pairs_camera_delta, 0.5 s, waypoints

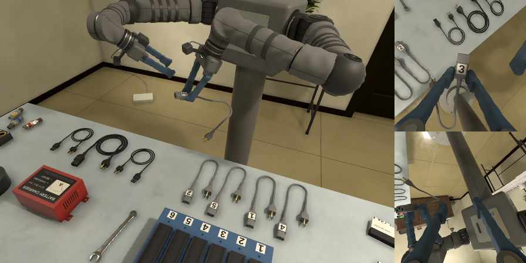R -107 -236 900, 70 33 63, -22 -74 64, 55. L -29 -129 843, -45 70 55, -32 -70 64, 24. Camera 667, 3 -79 -61

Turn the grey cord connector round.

R: position x=+15 y=+79 z=-58 rotation rx=+3.5 ry=+17.7 rz=-12.3 grip=-8 | L: position x=+16 y=-19 z=+15 rotation rx=-0.2 ry=+4.7 rz=+7.2 grip=-24
